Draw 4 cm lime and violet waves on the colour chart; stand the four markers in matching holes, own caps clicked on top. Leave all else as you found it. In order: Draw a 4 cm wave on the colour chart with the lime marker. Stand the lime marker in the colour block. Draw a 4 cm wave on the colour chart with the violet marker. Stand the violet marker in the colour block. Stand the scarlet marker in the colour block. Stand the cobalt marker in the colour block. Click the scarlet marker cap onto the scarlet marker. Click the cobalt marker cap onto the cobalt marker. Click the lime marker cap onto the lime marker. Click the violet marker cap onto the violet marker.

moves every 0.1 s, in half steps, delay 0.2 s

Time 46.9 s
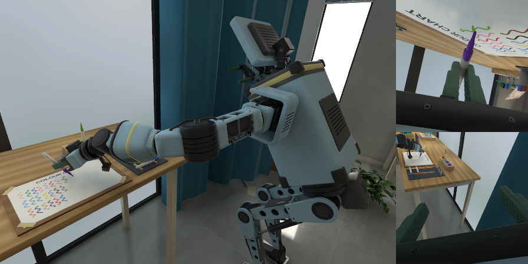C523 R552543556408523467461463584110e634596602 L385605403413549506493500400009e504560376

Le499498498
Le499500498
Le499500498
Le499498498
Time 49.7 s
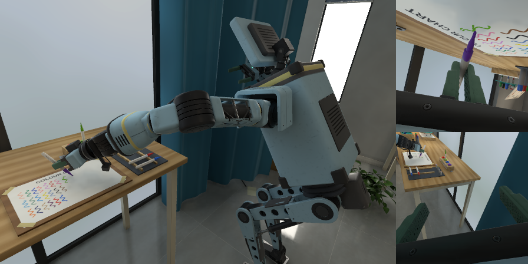C523 R552543556408523467461463584110e634595602 L385605404413549506493500400009e499545382

L499518498
L494510499e501526494
L492510499e498526497
L489510498500500503500e497520500
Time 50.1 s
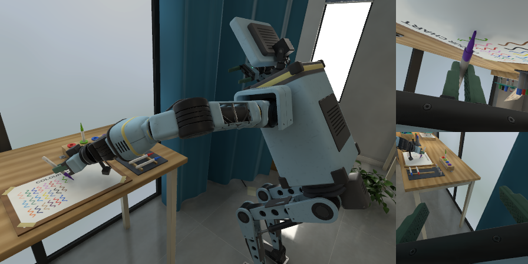C523 R553543556408523467461463584110e634595602 L385609403413549506493500400009e499549382

L489508498e496518501
L491508502e500514500
L495506506e499516498
L497506510
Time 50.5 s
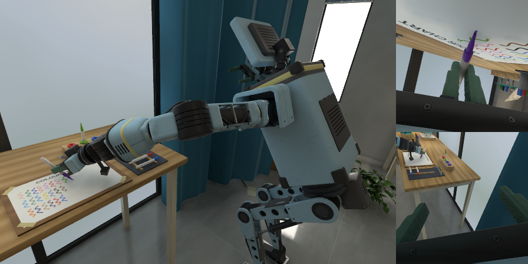C523 R553543556408523467461463584110e634595603 L383610403413549506494500400009e498550383

L499506513
L502508513
L502508513
L501508512
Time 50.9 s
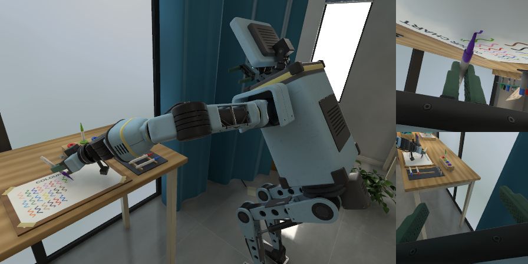C523 R552543556408523467461463584110e634595603 L382609405412548505493499400009e498551383

L499508513
L497508510
L494508505
L491508502
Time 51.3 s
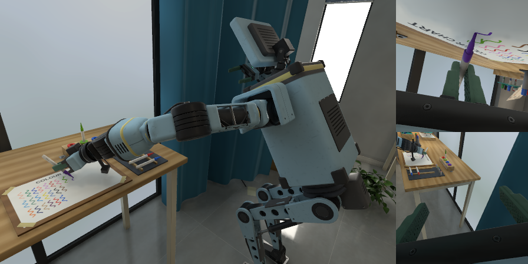C523 R553543556408523467461463584110e634595603 L382610407413548505493499400009e497551384

L489506498
L486506495
L486506495
L488506497
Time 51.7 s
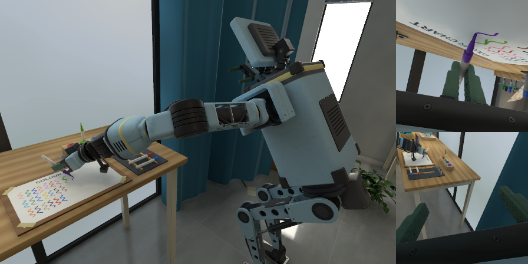C523 R553543557408523467461463584110e634595603 L380610408413549506493500400009e495550387

L492506499
L494506502
L495506506
L497504510
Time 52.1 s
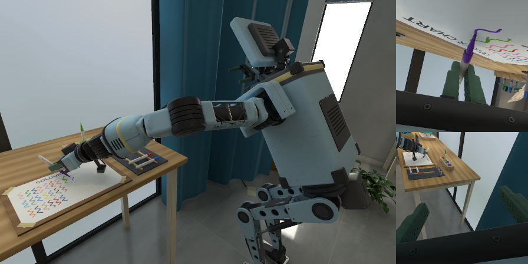C523 R553543556408523467461463584110e634595603 L379610407413549506494500400009e494549389

L499504513
L502506513
L502506516
L499506513
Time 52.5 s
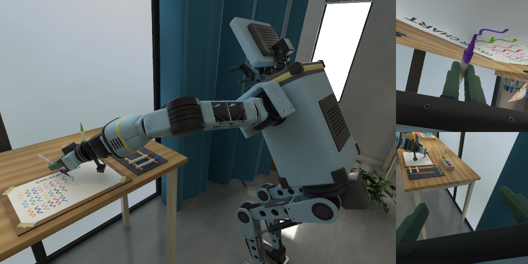C523 R552543556408523467461463584110e634595603 L378610409412548505493499400009e493550389

L498506511
L496506508
L494506505
L490506503
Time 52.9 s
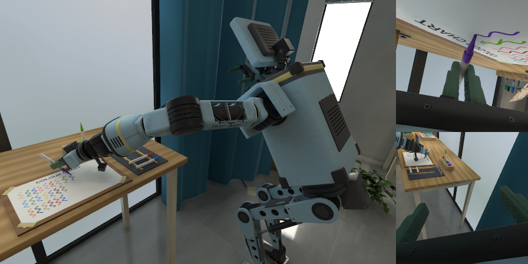C523 R553543556408523467461463584110e634595603 L378610411413548505493499400009e493549391

L488502501
L492490499
L496476498
L500478500
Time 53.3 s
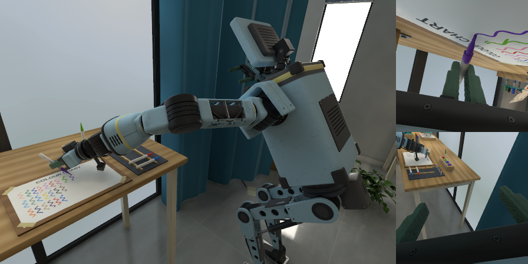C523 R552543557408524467461463584110e634595603 L376610411413548506493500400009e492549392

hold
hold
hold
L500476500
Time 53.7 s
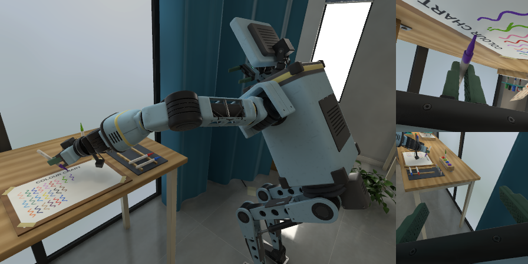C523 R552543556408523467461463584110e634595603 L376607411412548506493500400009e492547392

L502454503504496499500
L511448519522484499500
L519458536539472499500
L524474549549464499500
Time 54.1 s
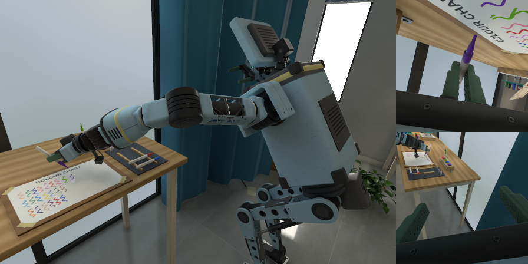C523 R552543556408523467461463584110e634595603 L376602411412548506494501400009e492543393

L526488555557458500500
L528492559561456502500
L528492559560458503500
L528492559561458505500
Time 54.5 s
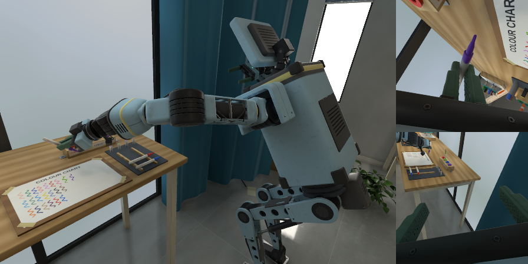C523 R552543556408524467460463584110e634595603 L382595423412547498524542412009e494545389

L528492559561458505500
L527494557560458508500
L528492559560456508500
L528492559560456511500
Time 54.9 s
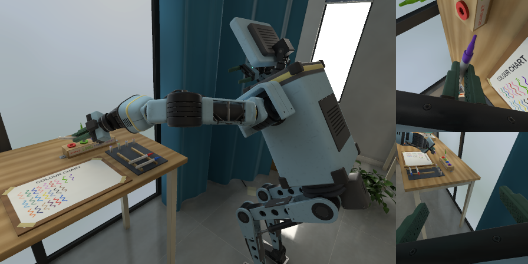C523 R552543556408524467461463584110e634595603 L388593436412546491544575451009e492544393

L528492559560458511500
L528494559559458513500
L530492558561458515500
L530492558561458515500
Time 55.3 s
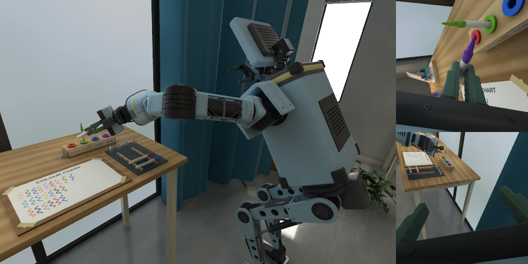C523 R552543556408524467461463584110e634595603 L394592449412545483545589505009e488542402

L528492559559458516500
L528492559559458519500
L528494559559460519500
L528492559560460521500
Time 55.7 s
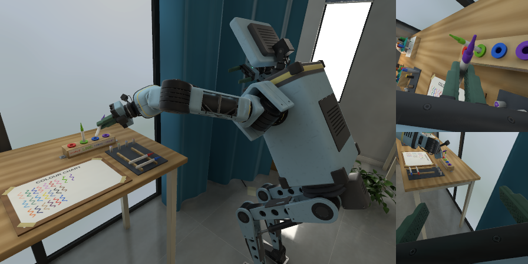C523 R552543556408524467461463584110e634595603 L401590462414544475524580556009e484541414

L528492559558458522500e487510559
L526494555557458523500
L523496552556460526500
L514498542552464524500
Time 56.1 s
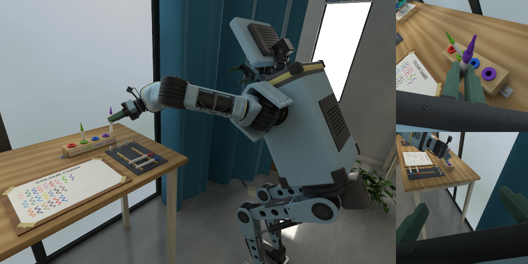C523 R552543556408524467461463584110e634595603 L407589475416543467490548587009e481542426

L504504529545468521500
L492510513535476517500
L486512501524484512500
L488506497512492506500
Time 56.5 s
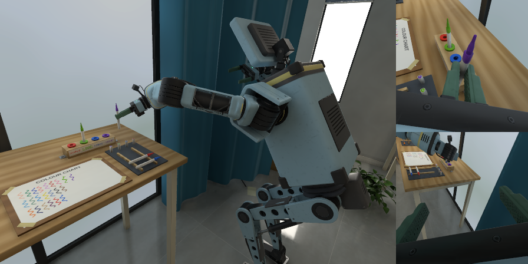C523 R552543556408524467461463584110e634595603 L409589482418542461463513592009e480544434

L496502498504498502500
hold
hold
L485500493
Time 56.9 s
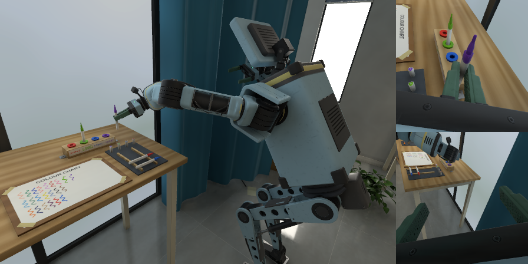C523 R552543556408524467461463584110e634595603 L407590482419542459456501590009e480546436

L469502485
L459504481
L457506479e496514498
L465510483
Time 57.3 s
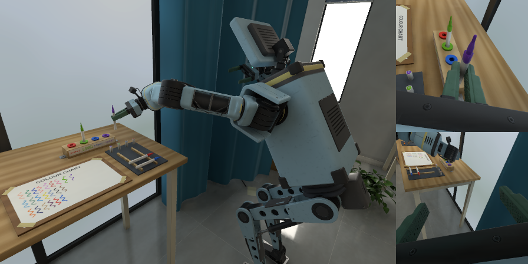C523 R552543556408523467461463584110e634595603 L403591480419542459456501590009e480546436

L473512487
L482510493
L493514498
L498518501
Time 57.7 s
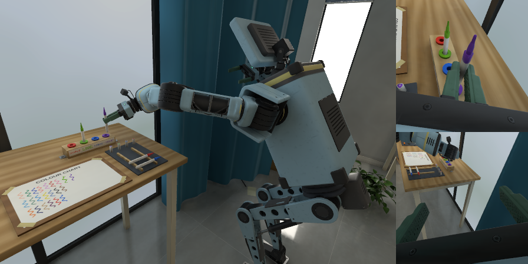C523 R552543556408524467461463584110e634595603 L396593477419542459456501590009e479549436

L500522500
L500528500
L500532500
L500532500
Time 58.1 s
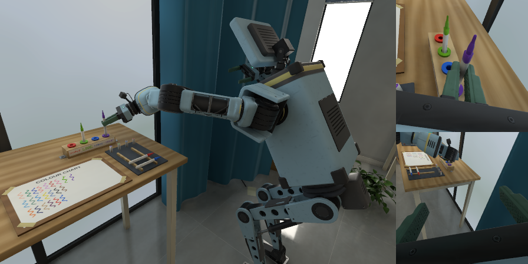C523 R552543556408524467461463584110e634595603 L395596477419542459456501590009e479550436

L500528500
L500520500
L500514500
hold
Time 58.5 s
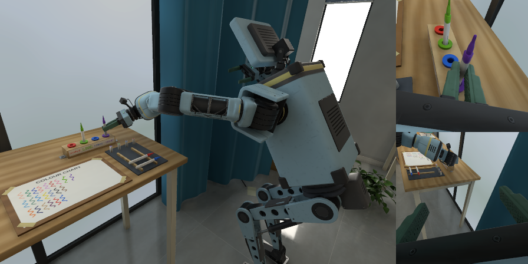C523 R552543556408524467461463584110e634595603 L395603476418541459456501590009e479553438

hold
L500502500500500500519
hold
hold
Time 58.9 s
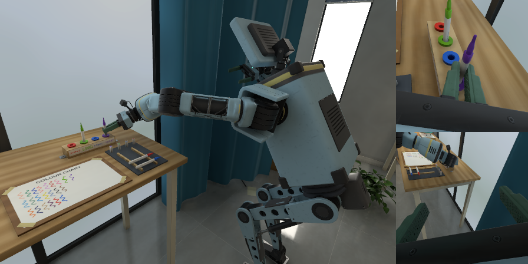C523 R552543556408523467461463584110e634595603 L395604476418541459456501590010e479554438

hold
L504498502
L520488510
L540480518498500497500
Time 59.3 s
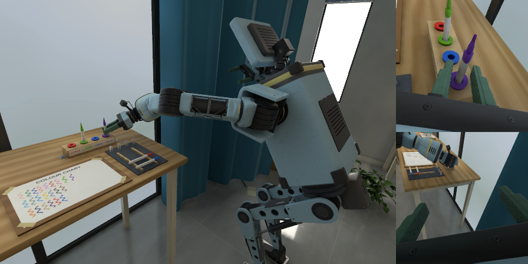C523 R552543556408524467461463584110e634595603 L395605477418541459456501590028e479554438

L557478513483506487500e501484487
L564482500465514476500
L560492483452520465500
L552498472445524459500
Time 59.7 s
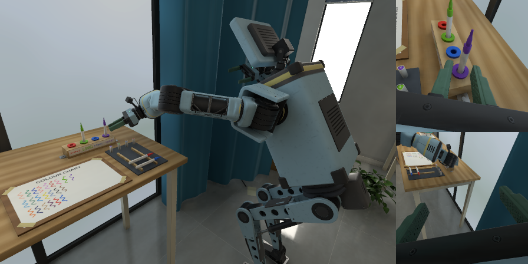C523 R552543556408523467461463584110e634595603 L405601479420543459460512591028e479550435

L548502467442526455500
L547502466443528453500e504482472
L547504466446530453500
L546504469447532452500
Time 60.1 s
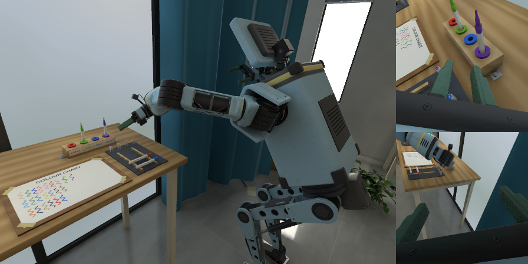C523 R552543556408523467460463584110e634595603 L417600474426549454488557582028e480544429

L548504467447534452500
L548502467449536451500
L547502466452536451500e508488467
L545502467455538451500
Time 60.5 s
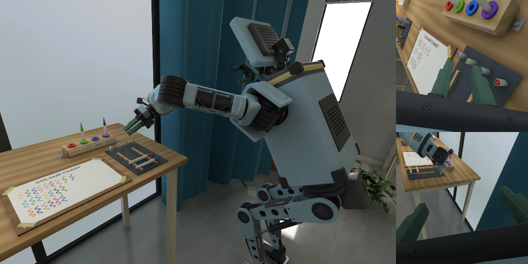C523 R552543556408523467460463584110e634595602 L427601466433556451531581550028e482539423

L548502467455538449500
L549500469455540449500
L548502467458542449500
L548504467461544450500e511496465
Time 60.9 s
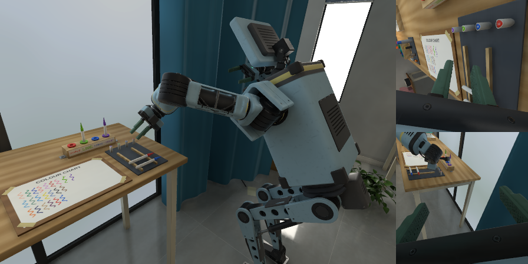C523 R552543556408523467460463584110e634595602 L438601459441563449570571508028e484536416

L545506467462544448500e510504463
L542508466463546450500
L535514467467544452500
L526524468471540457500
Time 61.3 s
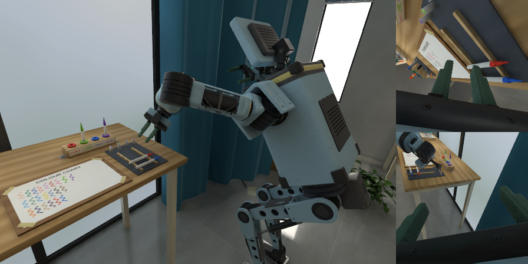C523 R552543556408523467460463584110e634595602 L448602452449569448586536463028e487536408

L511530475479530468500
L500530480487520479500
L496518488495510489500
L498506497
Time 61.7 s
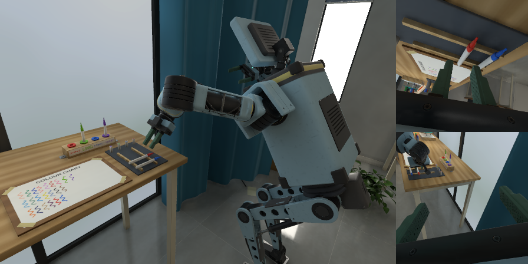C523 R552543556408523467460463584110e634595602 L453606446454572448579505438028e488537404

hold
hold
L494512492
L487524482
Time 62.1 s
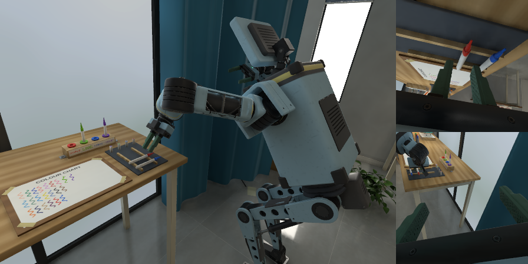C523 R552543556408523467461463584110e634595602 L452608445456573448576500435028e488538403

L485528479
L486526481
L488522484
L489516488
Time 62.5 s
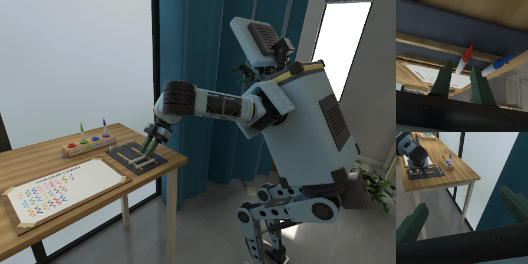C523 R552543556408524467461463584110e634595602 L450613441456573448576500435028e488540401

L494508495
hold
hold
L500500500500500500472
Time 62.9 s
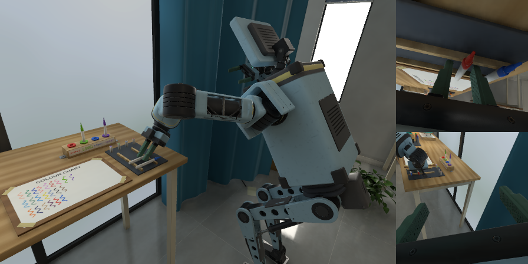C523 R552543556408523467461463584110e634595602 L448616439456573448576500435028e489542400

hold
hold
hold
hold
hold
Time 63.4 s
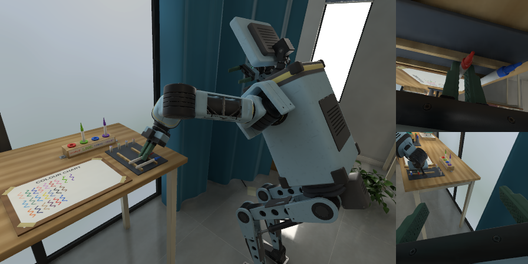C523 R552543556408524467461463584110e634595602 L448616439456573448576500435009e489542400

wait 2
L500476500e504502492
L497454500502498503500e510500480
L481444501513490515500e512500479
L462448503523478528500e511504477
L448460503534470537500e511506477
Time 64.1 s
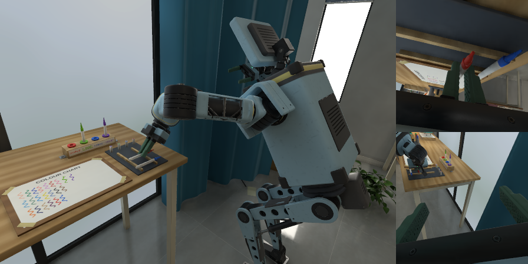C523 R552543556408523467460463584110e634595602 L447610439455573449577503436009e491542396

L440474502545466541500e511514477
L436478504550464541500e509518478
L438480506551464539500
L438480506553466535500
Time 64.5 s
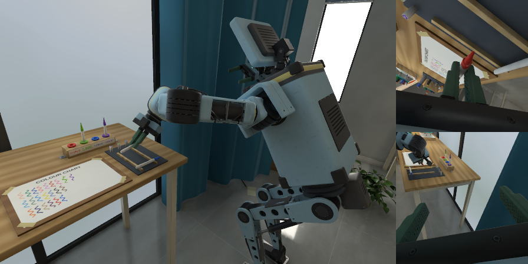C523 R552543556408523467461463584110e634595602 L435601440445573459583541462009e492545392

L438478506556466533500
L438478506558466529500
L438480506561466525500
L439480508561466522500
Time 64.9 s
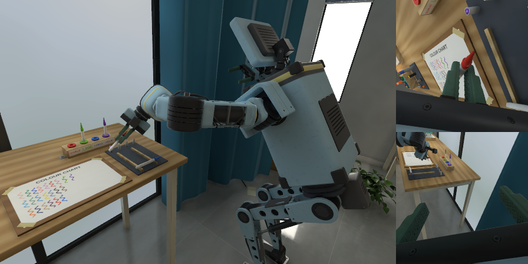C523 R552543556408523467461463584110e634595602 L421597441436571472573568508009e494547389

L440480507561466519500
L440478507565466514500
L440480507564468510500
L440480507565468507500
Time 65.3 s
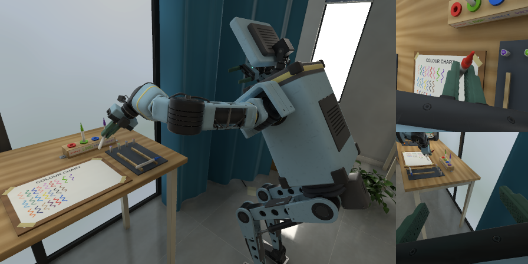C523 R552543556408523467461463584110e634595602 L408592442430570488553563557009e494548389

L442482508564468503500
L441488511560472501500
L443494510553474498500
L453502507539480496500
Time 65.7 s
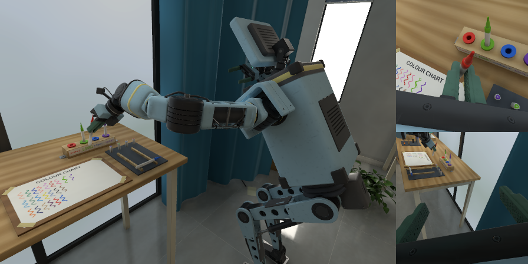C523 R552543556408524467461463584110e634595602 L396589443428570502534532588009e493547391

L464508509526488498500
L480506507514494499500
L494502502
hold
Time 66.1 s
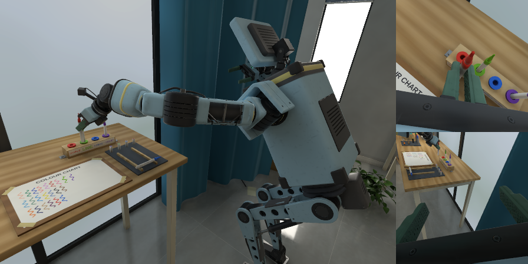C523 R552543556408524467461463584110e634595602 L385589445428568513520502598009e490546396

hold
hold
hold
L484500505
L467502509499502498500
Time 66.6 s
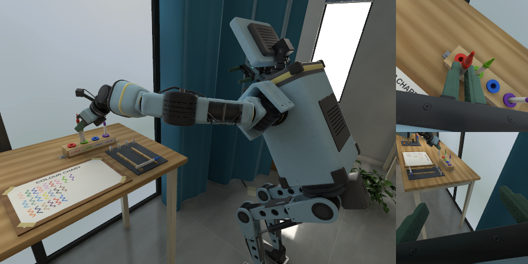C523 R552543556408524467461463584110e634595602 L385589445428568514519500598009e489546397

L455504513e476502552
L452506513
L461512511498500501500
L472516508
